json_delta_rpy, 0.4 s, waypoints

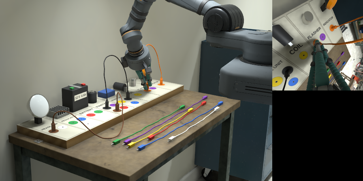R 605 -289 61, 2 -54 -84, 5 -84 54, 14. Base. Camera -179 1340 585, 44 -85 -29, -89 -46 1

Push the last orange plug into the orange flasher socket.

{"arm": {"position": {"x": -1.0, "y": 0.3, "z": -1.0}, "rotation": {"roll": 0.6, "pitch": 0.4, "yaw": 0.0}, "grip": 0.23}, "base": {"forward": 0.0, "left": -0.1, "turn_left": 0.0}}
